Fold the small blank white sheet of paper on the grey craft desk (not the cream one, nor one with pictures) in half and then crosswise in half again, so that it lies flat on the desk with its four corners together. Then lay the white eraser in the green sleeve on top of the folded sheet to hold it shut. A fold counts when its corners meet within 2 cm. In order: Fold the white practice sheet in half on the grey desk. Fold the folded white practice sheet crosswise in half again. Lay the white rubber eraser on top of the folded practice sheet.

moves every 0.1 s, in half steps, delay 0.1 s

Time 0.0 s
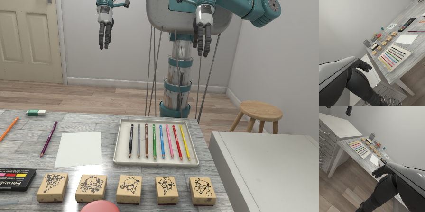C525 R451549490500600500506500400096t515488623i521606624m504606625e436498585 L535539450500600500494500600096t515512623i521394624m504394625e601508498

hold
Rt500499499i500502499
Rt500492497i500509496m500505498
Rt499485492i500517490m500513493
Rt500480487i500522484m500519487
Rt501483487i500518487m500518486
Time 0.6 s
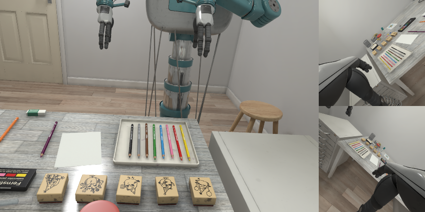C525 R451549490500600500506500400096t515478619i521615620m504614621e436498585 L535539450500600500494500600096t515512623i521394624m504394625e601508498

Rt499490492i500511490m500512490
Rt500496495i500505495m500506495
Rt500498497m500503497
Rt501500500i500498501m500499501
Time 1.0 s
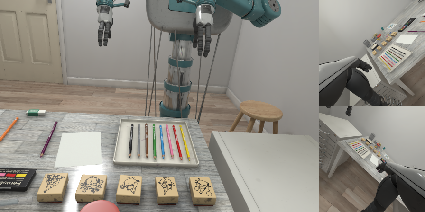C525 R451549490500600500506500400096t515465608i521630608m504629609e436498585 L535539450500600500494500600096t515512623i521394624m504394625e601508498

R501502486t500507506i500489508m500493506 L510502497
R501504462500498500500t500512510i500486511m500488510 L523506491
R504506432500496500500t500512509i500486510m500487510 L539512484
R506508408500494500500t500509506i500488508m500487509 L551516476
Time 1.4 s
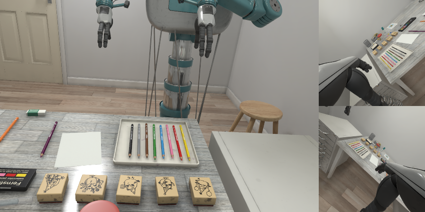C525 R451550487500600500506500400096t515470612i521621614m504624614e435500582 L537539449500600500494500600096t515512623i521394624m504394625e603508498

R506510396t500505503i500493504m500494504 L559516474
R504510393498494501500t500504501i500495502m500494503 L562518475
R504510393497494499500t500504502i500498501 L562518475
R504510393497494499500t500505502 L562518475
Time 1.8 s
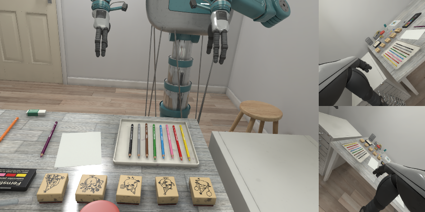C525 R452552464500600500511500401096t515480619i521609622m504612622e430511555 L550543443500600500494500600096t515512623i521394624m504394625e615507501

R506510394499494498500t500503501i500494502m500496501 L562516475e547486509
R505510392t500496497i500499500m500500501 L562516475e546484507
R505510392498494501500t500501501m500501500 L562516475
R506510394497494499500t500509503i500497501m500498500 L562518475
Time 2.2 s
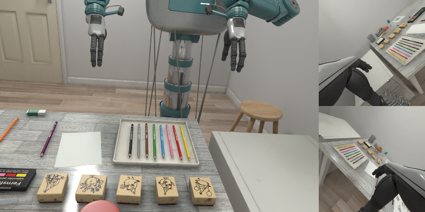C525 R454554442500600500514500401096t515481619i521607623m504609624e433514532 L563547438500600500494500600096t515512623i521394624m504394625e624505503

R505510395497494499500t500520505i500489503m500494500 L562518475
R505510395497494499500t500526504i500484504m500490501 L562516475
R505510392t500493498i500506498m500503500 L561516473
R506510394497496499500 L560518476
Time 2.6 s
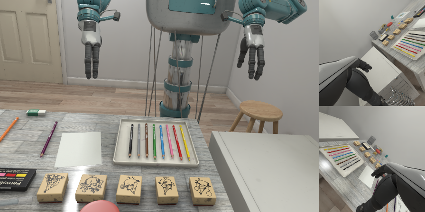C525 R454556422500600500518499402087t515499624i521598625m504604624e436513517 L574550434500600500494500600096t515512623i521394624m504394625e629503505

R507510403498494501500 L557516478
R505510415498494501500 L550514479
R504508432 L537510485
R504506451497498499500 L526506489
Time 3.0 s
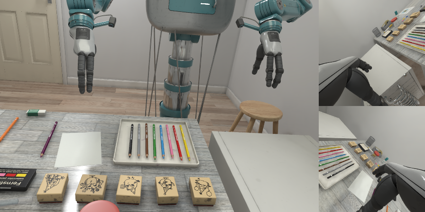C525 R456559400500600499522499402096t515485621i521609622m504610624e446504493 L587553429500600500494500600096t515512623i521394624m504394625e635500508

R502502473 L515504494
hold
hold
R500502500
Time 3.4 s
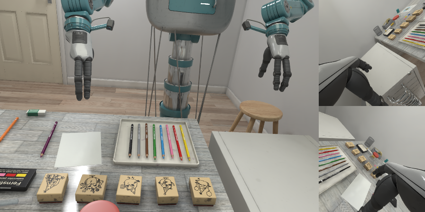C525 R456559395501600498523498403096t515484621i521609622m504610624e448502490 L590554427500600500494500600096t515512623i521394624m504394625e636500508

hold
R500500500
hold
L500498500
Re500510500 Le506500494
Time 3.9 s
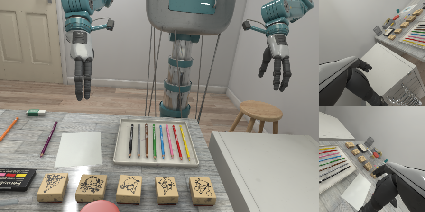C525 R456559395500600498523498403096t515484621i521609622m504610624e448502490 L590554428500600500494500600096t515512623i521394624m504394625e636500508

hold
Re497518502 Le507508496
Re494520501 Le505512497
R500500500e492524502 Le507516496
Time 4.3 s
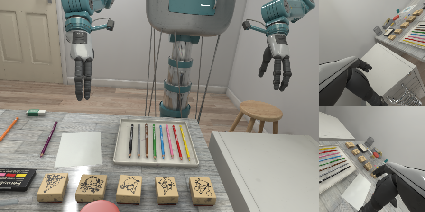C525 R456559395500600498523498403096t515484621i521609622m504610624e448504490 L590554427500600500494500600096t515512623i521394624m504394625e637500507

Re491522501 Le506516494
R500498500e491524501 L500498500e506518494
Re491526501 Le508518493
Re490530499 Le509520492
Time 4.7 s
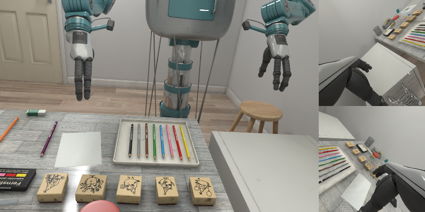C525 R456559395500600498523498403096t515484621i521609622m504610624e446511491 L590554428500600500494500600096t515512623i521394624m504394625e638505506

Re490532499 Le508522490
Re489532497 Le508524490
Re490534494 Le507526489
Re490536494 Le509528488
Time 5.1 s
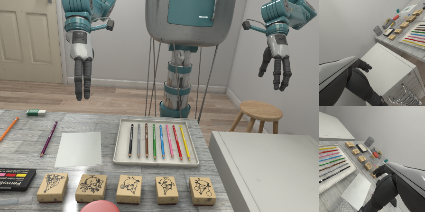C525 R456559395500600498523498403096t515484621i521609622m504610624e444518490 L589554428500600500494500600096t515512623i521394624m504394625e640510504

R500498500e489536493 Le509528488
Re489536493 Le508530486
Re489536490 Le507530484
Re489536490 L500498500e507530484
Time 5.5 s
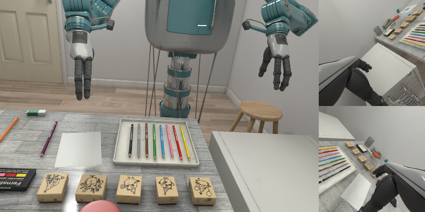C525 R456559395500600498523498403096t515484621i521609622m504610624e442525489 L590554428500600500494500600096t515512623i521394624m504394625e642516501

R499498498e489536490 Le507530484
Re490536487 Le506530483
Re490536487 Le505530481
Re490536487 Le505530481
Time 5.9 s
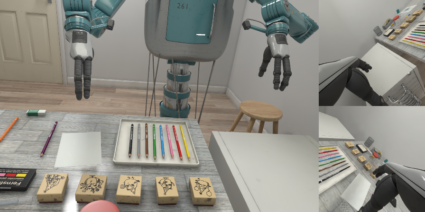C525 R456559395500600498523498403096t515484621i521609622m504610624e439533487 L590554428500600500494500600096t515512623i521394624m504394625e643522498

Re491534485 Le504532479
Re491534485 Le503532477
Re492534484 Le503530477
Re491534482 Le503530477
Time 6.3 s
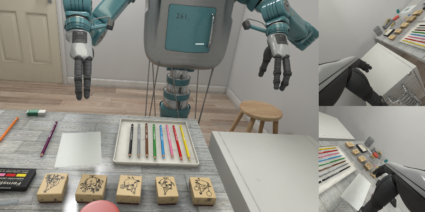C525 R456559395500600498523498403096t515484621i521609622m504610624e438540483 L590554427500600500494500600096t515512623i521394624m504394625e644529494

Re491534482 Le502530476
Re492532479 Le501530474
Re492532479 Le500530472
Re494532478 Le500530472
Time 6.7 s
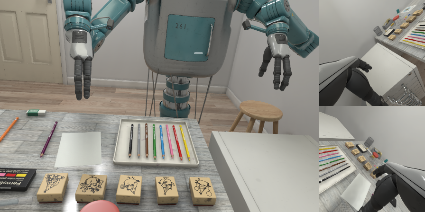C525 R456559395500600498523498403096t515484621i521609622m504610624e436547479 L590554428500600500494500600096t515512623i521394624m504394625e645535488

Re494532478 Le499530470
R500500500e493530476 Le498530469
Re495530475 Le498530469
Re495530475 Le497528467
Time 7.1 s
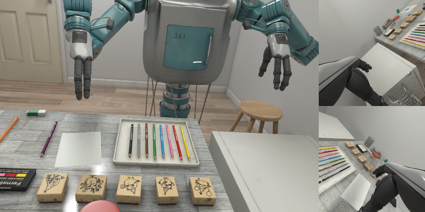C525 R456559395500600498523498403096t515484621i521609622m504610624e435554475 L590554428500600500494500600096t515512623i521394624m504394625e644541482

Re495528473 Le497526467
R500500500e495528473 Le496526465
Re495528473 Le496526465
Re495526473 Le498518466
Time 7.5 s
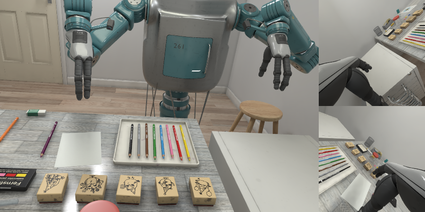C525 R456559395500600498523498403096t515484621i521609622m504610624e434560469 L590554428500600500494500600096t515512623i521394624m504394625e644547475

Re497526472 Le504508467
Re498524473 L500502500e510500473
R500502500e497520476 Le511494479
Re498516480 Le511492484
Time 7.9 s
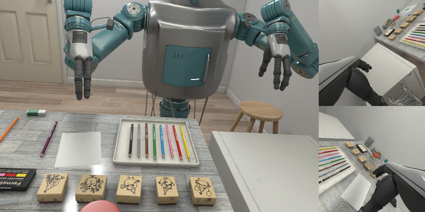C525 R456559395500600498523498403096t515484621i521609622m504610624e433564463 L590554428500600500494500600096t515512623i521394624m504394625e645547470

Re499514482 Le509494488
Re500512484 Le507494489
Re500512484 Le507496489
R500502500 L500502500
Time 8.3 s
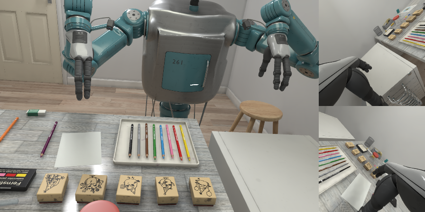C525 R456559395500600498523498403096t515484621i521609622m504610624e433567460 L590554428500600500494500600096t515512623i521394624m504394625e647546467

Re500508488 Le505498492
R500502500
Re499508491 Le503500493
L499502498
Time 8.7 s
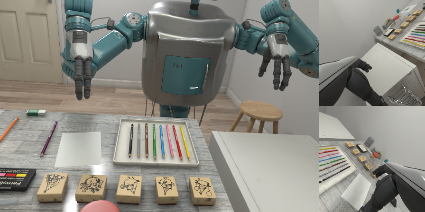C525 R456559395500600498523498403096t515484621i521609622m504610624e433568458 L590554428500600500494500600096t515512623i521394624m504394625e648546466

L500502500
hold
hold
hold
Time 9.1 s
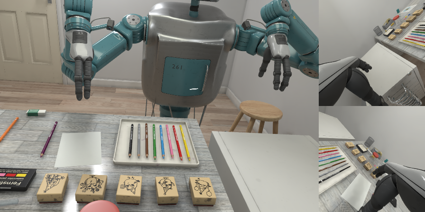C525 R456559395500600498523498403096t515484621i521609622m504610624e433569458 L590554428500600500494500600096t515512623i521394624m504394625e648546466

R501516490e490502506
R500532481e481502516
R500552469e476504522
R502560464e484508519
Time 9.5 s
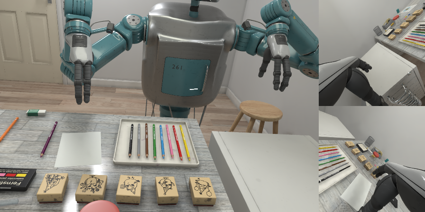C525 R456563392500600498523498403096t515484621i521609622m504610624e430569460 L590554427500600500494500600096t515512623i521394624m504394625e648546465

R500568461
R500568461
R501566460500500500500
R502566461
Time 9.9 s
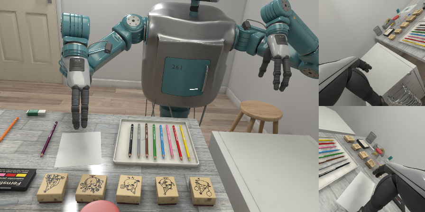C525 R456577384500600499523499403096t515484621i521609622m504610624e431573462 L590554428500600500494500600096t515512623i521394624m504394625e648546465

R501562471
R499554482
R499540491
R501528497
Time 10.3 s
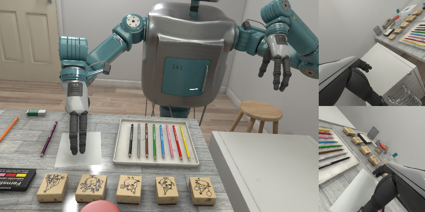C525 R456589379500600499523499403096t515484621i521609622m504610624e432576463 L590554428500600500494500600096t515512623i521394624m504394625e648546465

R502514499
hold
R501502502
hold
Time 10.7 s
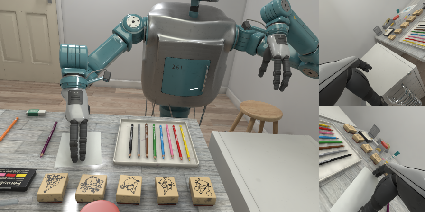C525 R457591379500600499523499403096t515484621i521609622m504610624e433577464 L590554428500600500494500600096t515512623i521394624m504394625e648546465

hold
R500502500
R500506500
R500510500
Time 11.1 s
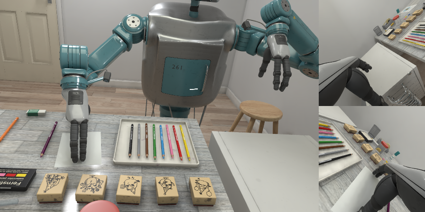C525 R457592379500600499523499403096t515484621i521609622m504610624e433578464 L590554428500600500494500600096t515512623i521394624m504394625e648546465

R500510500
R500510500
R500512500
R500500500
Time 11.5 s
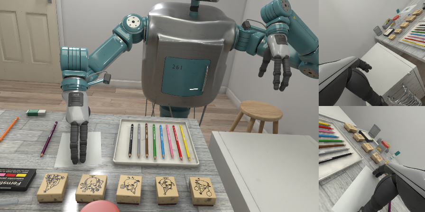C525 R457593379500600498523498403096t515484621i521609622m504610623e432578464 L590554428500600500494500600096t515512623i521394624m504394625e648546465

Rt500501501
hold
hold
hold
hold
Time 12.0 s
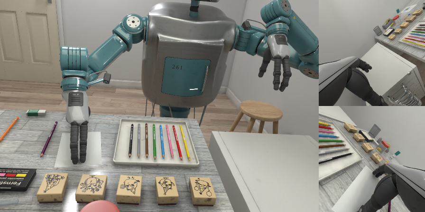C525 R457593379500600499523499403096t515484621i521609622m504610623e433578464 L590554428500600500494500600096t515512623i521394624m504394625e648546465

R500502500
R499502505500502500500
R498504513500506500500t501500499
R498504524500510500500
R498504532500514500500m500499500
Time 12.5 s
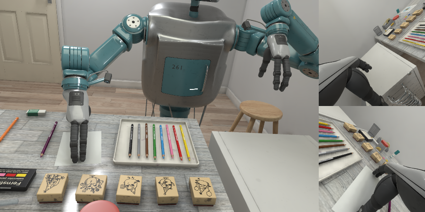C525 R456593381500600498520498402096t515485621i521609622m504611623e432578465 L590554428500600500494500600096t515512623i521394624m504394625e648546465

R498504539500516500500t500499499
R497504541500518500500t500503501i500498500m500497500
R496504544502520499500t500507503i500496502m500496501
R496504544502518499500t500512504i500493502m500494501
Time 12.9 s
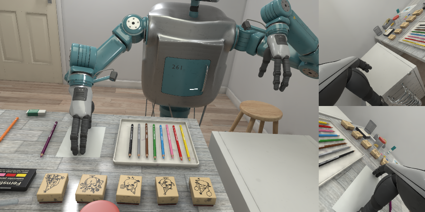C525 R456593390500600498507498400096t515486621i521607623m504609623e429582472 L590554428500600500494500600096t515512623i521394624m504394625e648546465

R496506540500518500500t500511503
R497508537500516500500t501494499i500504499m500502500
R497508530500512500500t501488497
R499508522500508500500t502487496
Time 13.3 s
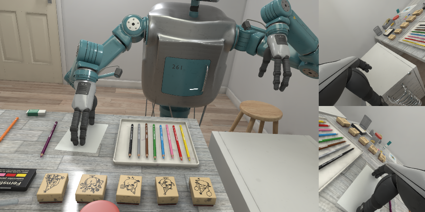C525 R455593396500600499497499400096t514490623i521606623m504607624e427583475 L590554428500600500494500600096t515512623i521394624m504394625e648546465

R500504512t502491496m500503499
R499504505
R499502503500502500500t502499500
Rt500503502
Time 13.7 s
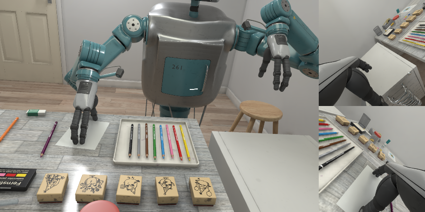C525 R455593399500600498494498400096t517480619i521609623m504611623e427584477 L590554428500600500494500600096t515512623i521394624m504394625e648546465

Rt499504502m500499501
R500498500t498504501m500498501
R500478500500496500500t498504501
R499456498500488500500t499504501m500498501
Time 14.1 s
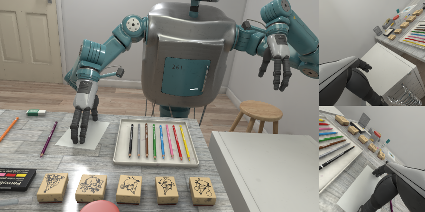C525 R455593399500600499494499400096t516483621i521609623m504611623e427584477 L590554428500600500494500600096t515512623i521394624m504394625e648546465

R497450499500478500500t500501500
R498460501500468500500m500500499
R500476500500464500500t500499500
R500486500500462500500t500499500m500501500
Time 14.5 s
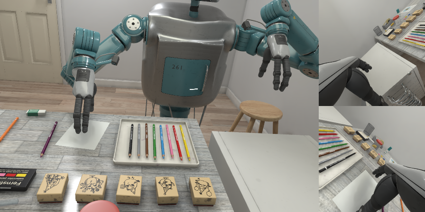C525 R455583399500600498515498401096t515485621i521609623m504609623e424579474 L590554428500600500494500600096t515512623i521394624m504394625e648546465

R500492500500462500500
R500494500500462500500
R500496500500462500500
R499496498500462500500
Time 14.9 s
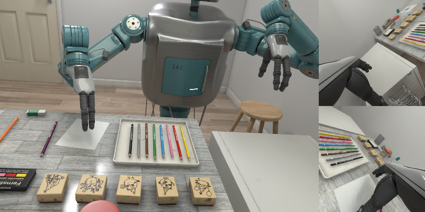C525 R455582399500600498541498409096t515484621i521609623m504610624e423577474 L590554428500600500494500600096t515512623i521394624m504394625e648546465

R500496500500462500500
R500494500500462500500
R500494500500462500500
R500494500500462500500
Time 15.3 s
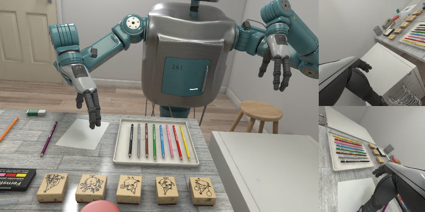C525 R455581399501600499562498421096t515484621i521609623m504610624e422575472 L590554428500600500494500600096t515512623i521394624m504394625e648546465

R500496500500462500500
R500496500500462500500
R500496500500462500500
R500494500500462500500
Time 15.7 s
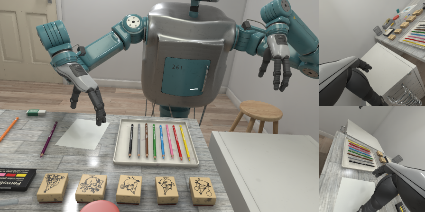C525 R455580399501600499583498444096t515484621i521609623m504610624e423571468 L590554428500600500494500600096t515512623i521394624m504394625e648546465

R500494500500462500500
R500494500500462500500e499470479
R500496500501462502500e496464481
R499494498501464502500e496464481
